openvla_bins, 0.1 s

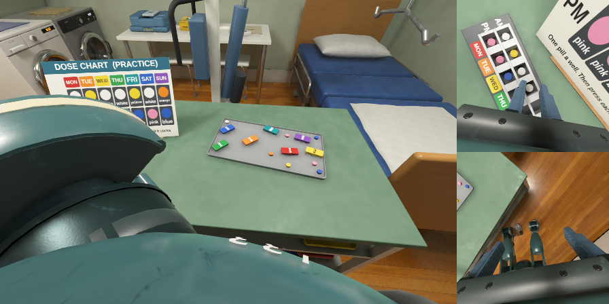R 372 77 139, 0 68 73, 71 52 -48, 110. L -517 -7 625, -29 40 87, 71 -52 47, 25. Base. Head 45 47. Camera 499, 0 -68 -73

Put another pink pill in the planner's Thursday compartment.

128 128 128 128 128 128 255 142 126 127 128 129 129 57 128 128 128 128 128
